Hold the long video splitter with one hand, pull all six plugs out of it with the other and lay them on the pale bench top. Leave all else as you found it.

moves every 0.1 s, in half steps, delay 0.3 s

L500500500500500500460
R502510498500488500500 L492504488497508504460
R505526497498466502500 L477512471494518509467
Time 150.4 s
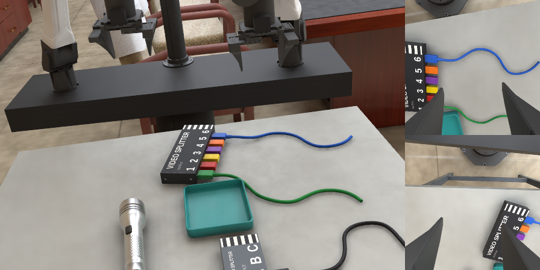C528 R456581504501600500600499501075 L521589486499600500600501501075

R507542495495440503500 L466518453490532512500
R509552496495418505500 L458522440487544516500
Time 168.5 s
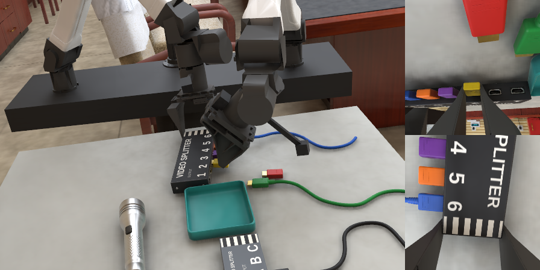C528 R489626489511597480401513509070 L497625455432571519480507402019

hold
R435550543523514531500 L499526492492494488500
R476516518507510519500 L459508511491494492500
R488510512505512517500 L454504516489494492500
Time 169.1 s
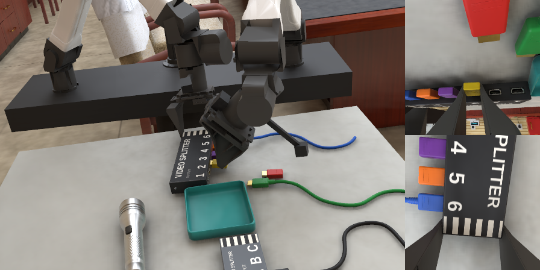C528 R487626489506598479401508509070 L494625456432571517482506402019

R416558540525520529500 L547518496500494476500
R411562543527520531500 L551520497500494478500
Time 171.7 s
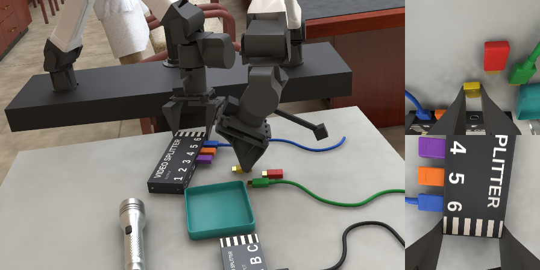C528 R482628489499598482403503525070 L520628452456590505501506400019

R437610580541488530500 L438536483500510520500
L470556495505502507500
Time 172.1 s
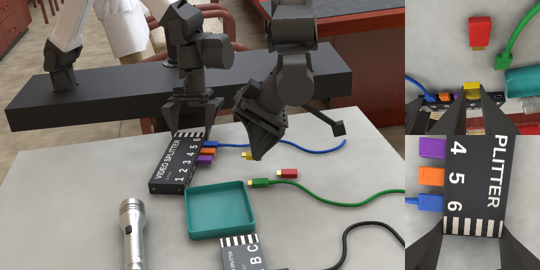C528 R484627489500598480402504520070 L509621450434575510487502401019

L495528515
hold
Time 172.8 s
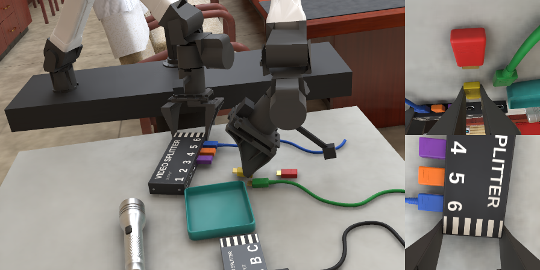C528 R484627489500598480402504520070 L507628450434574512487504401019

L497480508502500500500
L493444507498500500500
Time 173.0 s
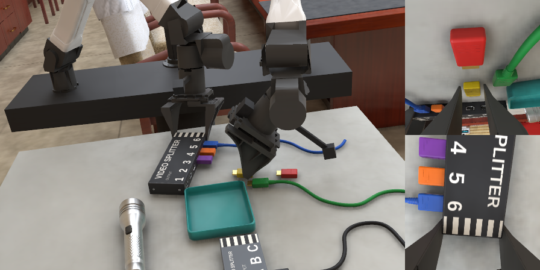C528 R484627489500598480402504520070 L507628450434574511487504401027

L481430515498502500500
L467434523496506501500
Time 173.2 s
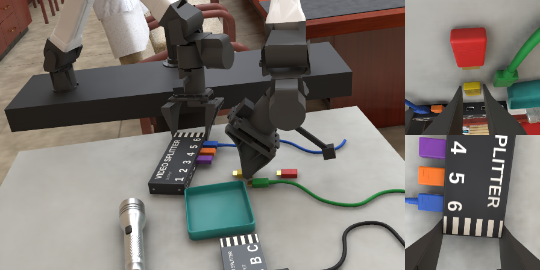C528 R484627489500598480402504520070 L507627450434574512487504401027

L450450532493508503500
L440468542493510505500
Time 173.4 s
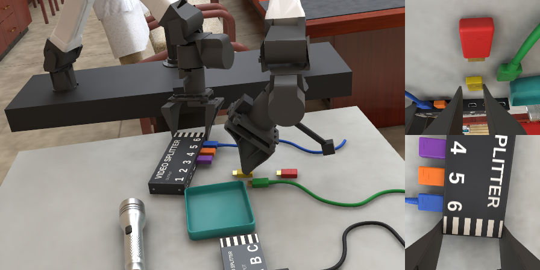C528 R484627489500598480402504520070 L506623452434574513487505401027

L441486544495508505500
L450500540499506504500
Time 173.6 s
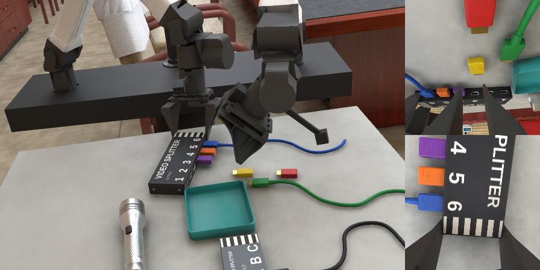C528 R484627489500598480402504520070 L502619454434574513484503401027

L464506530
L472504519500502502500
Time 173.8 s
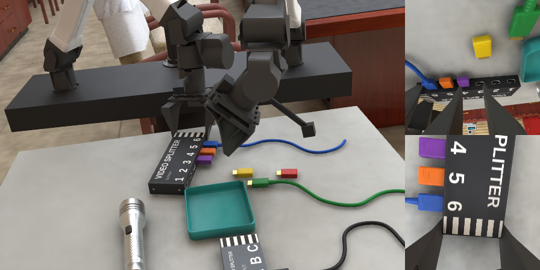C528 R484627489500598480402504520070 L497618458433573514481501402027

L482498511
L487490504
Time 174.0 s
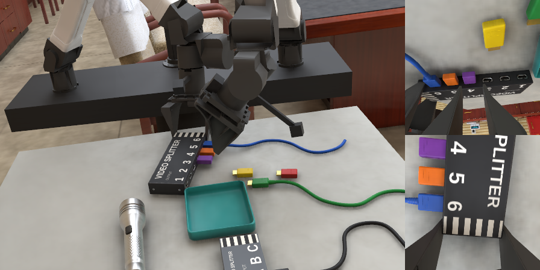C528 R484627489500598480402504520070 L493620461433573516480502402027

hold
hold
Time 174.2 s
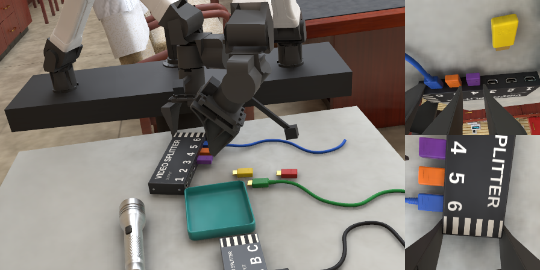C528 R484627489500598480402504520070 L492621463434573516479503402027

R433610581542496528500 L489508504500500502500
R429610581542502528500 L485526505502502500500
R426610582542504528500 L481534507504502501500
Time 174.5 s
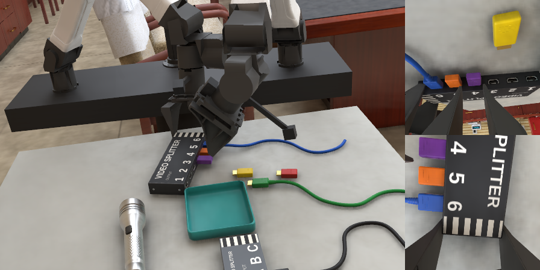C528 R484627489500598480402504520070 L492621463434573516479503402027

L480540509506502499500
L482536509
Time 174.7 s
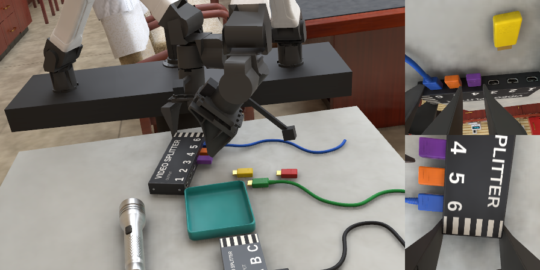C528 R484627489500598480402504520070 L491622463433573516479502402027

L488528508504502499485
hold
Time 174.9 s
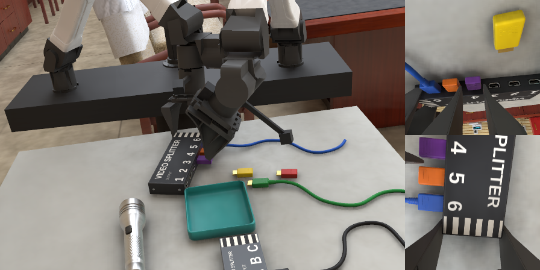C528 R484627489500598480402504520070 L489625463434573517478503402027

hold
hold
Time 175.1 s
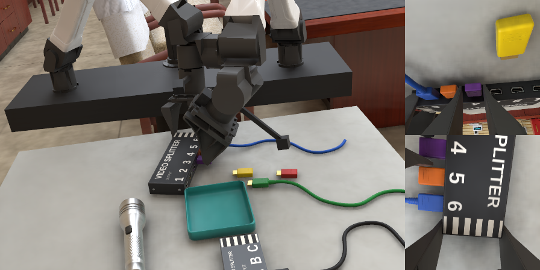C528 R484627489500598480402504520070 L488626463434573517478503403020

hold
hold
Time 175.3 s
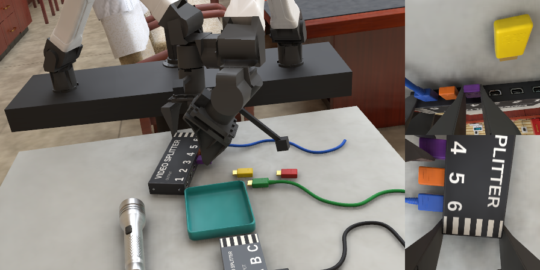C528 R483627489499598480402504521070 L489626463434573517478503402019

R343606594549524556500 L565526487501490474490
R274602606555542579500 L635536471497482447500
R267600611557546581500 L704548472496474422500
R282598607553544577500 L751548474496470412500
R364584581542522548500 L709500481499484459500
R451572556531492522500 L597442503506510525500
